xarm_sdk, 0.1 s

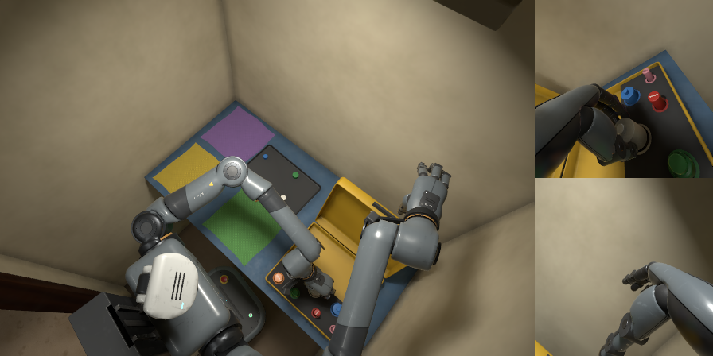R 648 -205 565, 44 16 -88, 83 29 47, 96, tips 17 -13 122, 29 106 123, 6 107 125, -18 107 121. L 398 -232 74, 1 0 -100, -43 90 0, 36, tips 16 -20 123, 26 -72 124, 6 -72 124, -14 -43 56. Camera 189 -209 1261, 27 33 -91, 77 -63 0
right.set_servo_cartesian([647.9, -205.2, 565.1, 151.8, -0.5, 109.2])
right.set_gripper_position(850)
right.move_thumb(16.8, -12.7, 122.0)
right.move_index(29.1, 106.0, 123.5)
right.move_middle(5.6, 106.9, 124.6)
right.move_ring(-18.0, 106.8, 121.1)
left.set_servo_cartesian([398.2, -232.4, 73.5, -179.7, 0.4, -154.6])
left.set_gripper_position(319)
left.move_thumb(16.5, -19.8, 123.4)
left.move_index(25.9, -72.4, 124.3)
left.move_middle(5.6, -72.3, 124.5)
left.move_ring(-13.6, -43.2, 56.1)

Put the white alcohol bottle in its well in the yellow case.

right.set_servo_cartesian([647.9, -205.3, 565.0, 151.8, -0.5, 109.2])
right.move_thumb(16.8, -12.6, 122.0)
right.move_index(29.1, 105.9, 123.5)
left.set_servo_cartesian([398.4, -232.6, 65.4, -179.7, 0.4, -154.6])
left.set_gripper_position(183)
left.move_thumb(17.1, -31.0, 121.5)
left.move_index(25.8, -67.3, 123.3)
left.move_middle(5.6, -65.6, 122.6)
left.move_ring(-13.4, -42.5, 56.5)
